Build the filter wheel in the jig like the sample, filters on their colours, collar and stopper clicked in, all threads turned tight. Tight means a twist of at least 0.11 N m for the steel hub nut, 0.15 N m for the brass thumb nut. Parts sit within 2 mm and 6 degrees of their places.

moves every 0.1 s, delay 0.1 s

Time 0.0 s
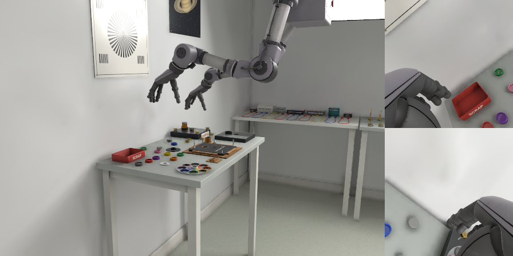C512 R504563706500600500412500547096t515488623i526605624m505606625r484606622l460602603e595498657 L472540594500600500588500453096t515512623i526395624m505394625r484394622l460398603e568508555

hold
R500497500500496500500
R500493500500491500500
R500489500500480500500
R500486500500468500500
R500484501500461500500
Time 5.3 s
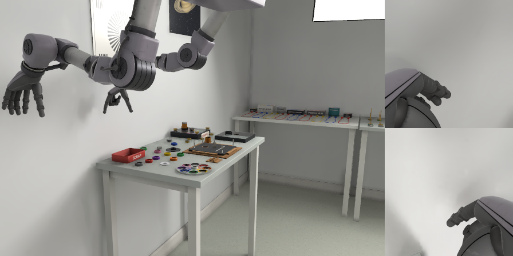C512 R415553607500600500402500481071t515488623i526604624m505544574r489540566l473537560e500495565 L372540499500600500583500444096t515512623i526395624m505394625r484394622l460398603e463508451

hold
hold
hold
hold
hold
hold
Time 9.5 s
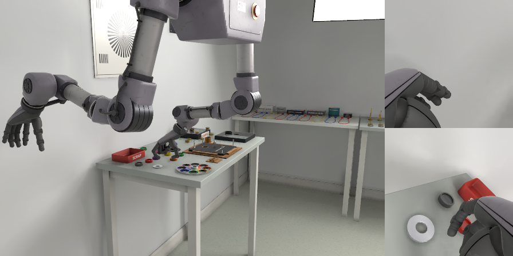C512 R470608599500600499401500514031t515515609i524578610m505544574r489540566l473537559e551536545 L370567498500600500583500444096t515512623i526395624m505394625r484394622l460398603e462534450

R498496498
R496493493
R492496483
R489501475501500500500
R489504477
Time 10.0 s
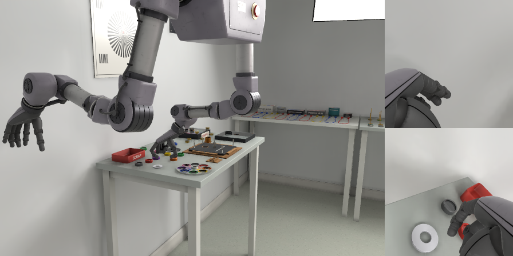C512 R468607594500600500401500514031t515515609i524578610m505544574r489540566l473537559e549536541 L371567498500600500583500444096t515512623i526395624m505394625r484394622l460398603e462534450

R492504484
R496503493
R499501497
hold
hold
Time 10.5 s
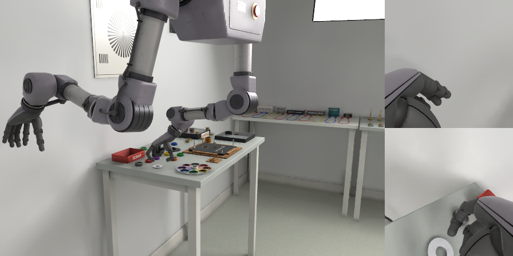C512 R465608588500600501401500514031t515515609i524578610m505544574r489540566l473537559e545536534 L370567498500600500583500444096t515512623i526395624m505394625r484394622l460398603e462534450

R501505501
R501510501499500499500
R500511501
R499509501500500500500 L500500500
R500507500
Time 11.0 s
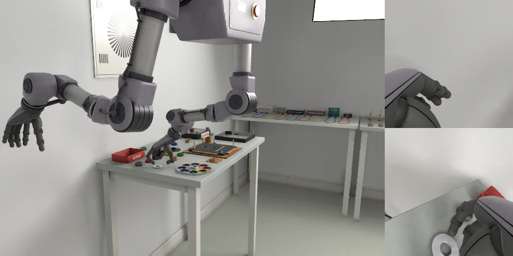C512 R465611588500600500401501514031t515515609i524578610m505544574r489540566l473537559e545536536 L370567498500600500583500444096t515512623i526395624m505394625r484394622l460398603e462534450

R501506500
R500504500
R500502500
hold
hold
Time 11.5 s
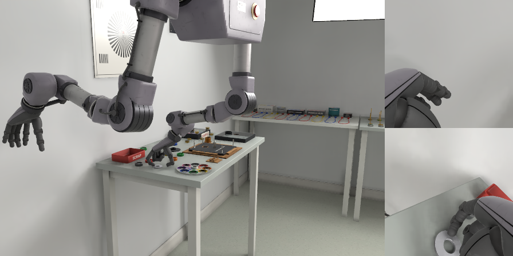C512 R465614588500600500401500514031t515515609i524578610m505544574r489540566l473537559e544536536 L370567498500600500583500444096t515512623i526395624m505394625r484394622l460398603e462534450

R500501500i500500501
R500502500
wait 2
Rt500502499i500499500
R500502501t500505500i500496500
Rt500505500i499495500
R501500500t500504500i499495500
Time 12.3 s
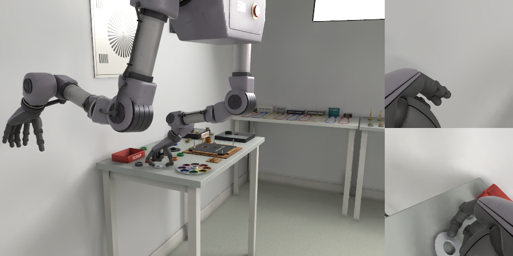C512 R465614588500600500401500514026t515518609i523575609m505544574r489540566l473537559e544536537 L370567498500600500583500444096t515512623i526395624m505394625r484394622l460398603e462534450

R503494501500501499500t500505499i499495500
R505487503500505500500t500504500i500495500
R515481514500519500500i500495500
R527479525500534500500t500502500i500495500
R536482531500544499500t500502500i500495500
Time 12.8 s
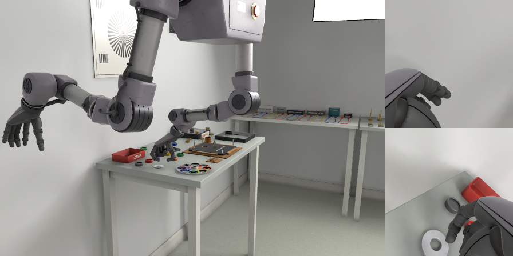C512 R469608592500600499406501533017t516524609i523567609m505544574r489540566l473537559e547536534 L370567498500600500583500444096t515512623i526395624m505394625r484394622l460398603e462534450

R539485534500549499500t500502500i500495500
R541487537501552500500t500503500i500495500
R542489538501553500500t500504500i500495500
R541492538501553499500t500504500i500495500
R542493539501554499500t500504500i500495500
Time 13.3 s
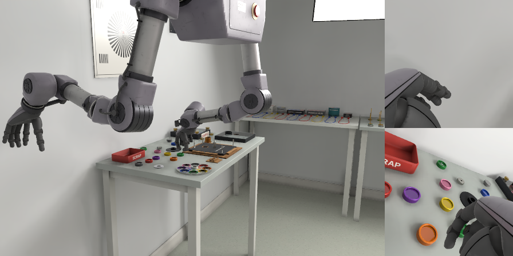C512 R491601610500600498467502594008t516528609i522559609m505544574r489540566l473537559e557535533 L371567498500600500583500444096t515512623i526395624m505394625r484394622l460398603e462534450

R542493539501555499500t500504500i500495500
R543493539501555499500t500504500i500495500
R542494539500554498500t500504500i500495500
R543495539500553498500t500505500
R542496538500552499500t500505500
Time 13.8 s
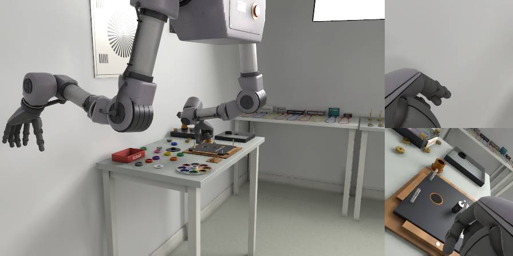C512 R513598630499600499560502580000t516534609i521551610m505544574r489540566l473537559e557536551 L370567498500600500583500444096t515512623i526395624m505394625r484394622l460398603e462534450

R539497535499549499500t500505500
R531498528499540499500t500505500
R523499520499529498500t500505500
R513501510499516499500t500502498i500497498m500500499
R505501504500507499500t501502498m500500497r500500498l500500498
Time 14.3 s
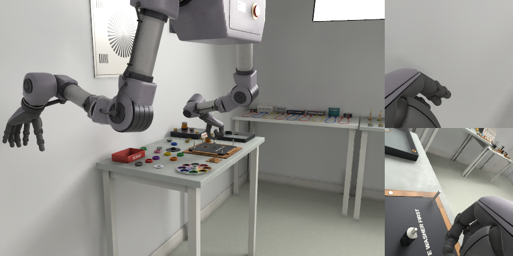C512 R529597645499600500598501522000t515540609i521551610m505544574r489540566l473537559e554531574 L371567498500600500583500444096t515512623i526395624m505394625r484394622l460398603e462534450

R501500501r500500497l500500497
Rm500500497r500500497
Rt500503499m500500497r500500497l500501498
Rm500500497r500501498
Rr500501498l500501499
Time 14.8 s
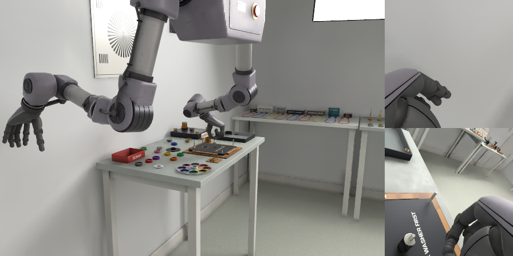C512 R530597645500600500598500519000t515540609i521550609m505544570r489540562l473538556e553531576 L371567498500600500583500444096t515512623i526395624m505394625r484394622l460398603e462534450

R497496498500496500500t500497500i500504500m500500501r500501500
R493492494500490500500t500486503i502517502m500500504r500499503l500499502
R483494485500477501500t500477501i502526501m500500505r500499505l500499504
R472499476500463501500t500480500i502522500m500500504
R465503469500454500500t500487499
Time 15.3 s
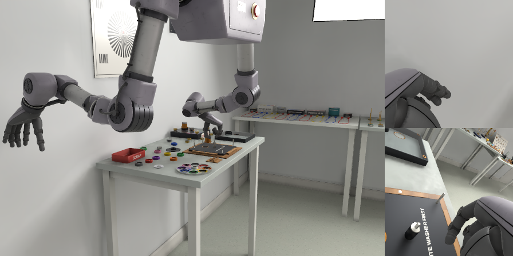C512 R525594641499600500591501542019t515523610i523571611m505544573r489540565l473538558e555532571 L371567498500600500583500444096t515512623i526395624m505394625r484394622l460398603e462534450

R462505467500448500500t500495499
R462506468500448500500i500501500
R461506468500447501500
R460507466500447501500
R461507467501448501500
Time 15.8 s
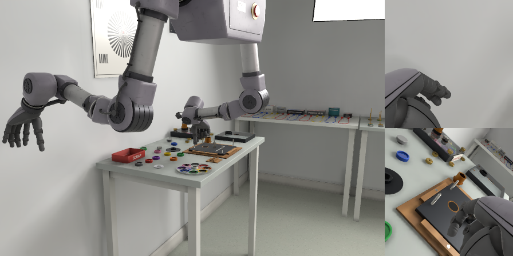C512 R505597624501600499520501598031t515515609i524578610m505544574r489540566l473538559e558535547 L370567498500600500583500444096t515512623i526395624m505394625r484394622l460398603e462534450

R461508467500447502500
R462508468499448502500
R461509468500447501500
R460509468500447501500
R460510467499447502500
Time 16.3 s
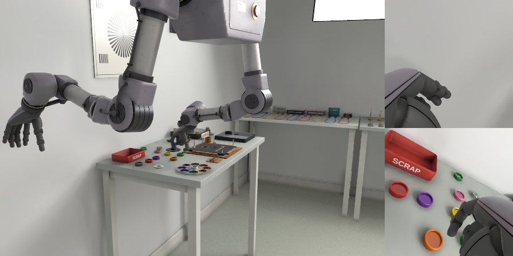C512 R484601607502600500431501572031t515515609i524578610m505544574r489540566l473538559e559535536 L371567498500600500583500444096t515512623i526395624m505394625r484394622l460398603e462534450

R461510468499448502500
R463511469499450501500
R465512472499454501500
R474511479498467501500
R484510486498478501500
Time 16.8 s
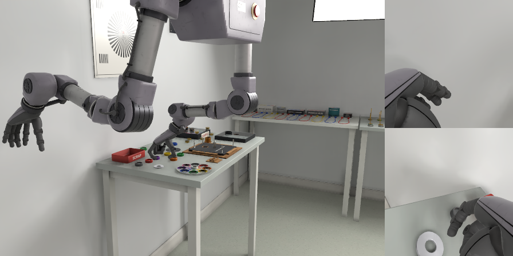C512 R465607592501600501400501493031t515515609i524578610m505544574r489540566l473538559e547537542 L370567498500600500583500444096t515512623i526395624m505394625r484394622l460398603e462534450

R493507492499489500500
R497502498499496500500
R499500500
hold
hold
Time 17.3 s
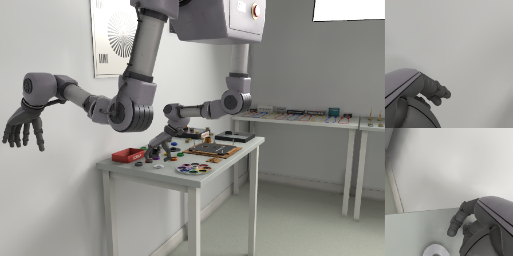C512 R462609589500600500402500479031t515515609i524578610m505544574r489540566l473538559e541537546 L370567498500600500583500444096t515512623i526395624m505394625r484394622l460398603e462534450

hold
R500505500
R500510500
R500511500
R500509500
R500507500
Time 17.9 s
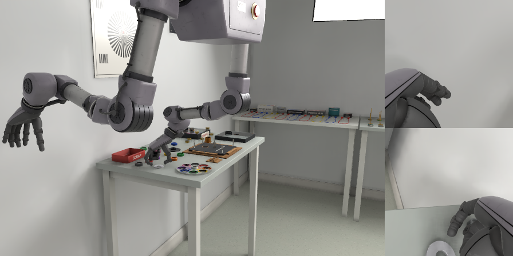C512 R462613589500600500402500479031t515515609i524578610m505544574r489540566l473538559e541537546 L370567498500600500583500444096t515512623i526395624m505394625r484394622l460398603e462534450

R500506500
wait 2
Rt500502500i500498500
Rt500505500i499495500
hold
Rt500504500i499495500
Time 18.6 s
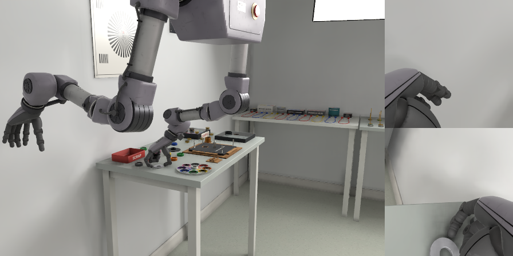C512 R462615589500600500402500479028t515517609i524576610m505544574r489540566l473538559e540537547 L370567498500600500583500444096t515512623i526395624m505394625r484394622l460398603e462534450

R500501500t500505500i499495500
Rt501502499i500498499
Rt501504499i500497499m500500497r500500497l500500498
hold
R500500500t500505499i499496499m500500497r500500497l500500497
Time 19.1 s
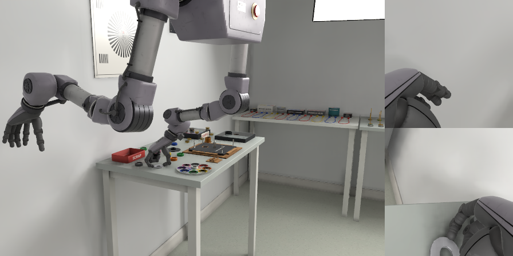C512 R462615589500600500402500479024t515519608i523572609m505544574r489540565l473538559e540537547 L370567498500600500583500444096t515512623i526395624m505394625r484394622l460398603e462534450

R501495500500501500500m500500497r500500497
R504489503500504500500
R513482512500517500500i500495499m500500497r500500497l500500498
R525479521500531500500
R534482528500542500500m500500497r500501498l500500498
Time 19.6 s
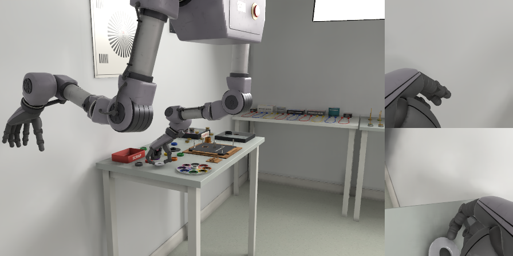C512 R464610592500600500401500490023t515520608i523572610m505544569r489540560l473538556e544537545 L370567498500600500583500444096t515512623i526395624m505394625r484394622l460398603e462534450

R537486533500547500500
R538488535501550500500m500501497r500501499l500501498
R538489535501551499500
R538491534501551499500
R539493535501551499500
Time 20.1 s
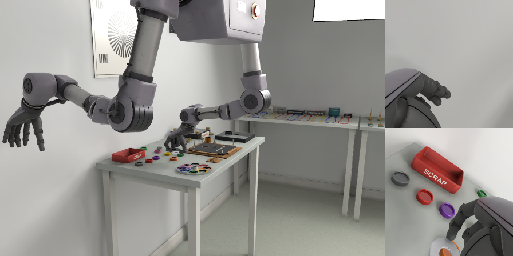C512 R485602610500600499433501574023t515520608i523572610m505545564r488542558l473539553e560535539 L371567498500600500583500444096t515512623i526395624m505394625r484394622l460398603e462534450

R539494535501550500500
R538494535501550499500
R538495536501550499500
R539495536501551499500
R540496536500551499500
